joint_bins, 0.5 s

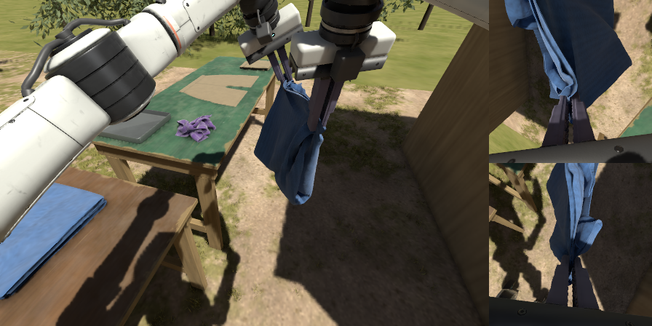R joints 108 10 -79 73 88 -102 41, 547 -29 1173, 28 -1 -96, 34 -93 10, 7. L joints 102 3 -69 28 85 -79 -134, 724 46 1183, 42 -35 -84, -25 84 -47, 7. Torso joints 400. Base. Head 14 40. Camera 153 21 1379, 74 19 -65, 25 -97 0

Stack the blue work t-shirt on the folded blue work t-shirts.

128 128 128 129 128 128 128 11 128 129 128 130 128 128 129 12 128 211 128 128 128 128
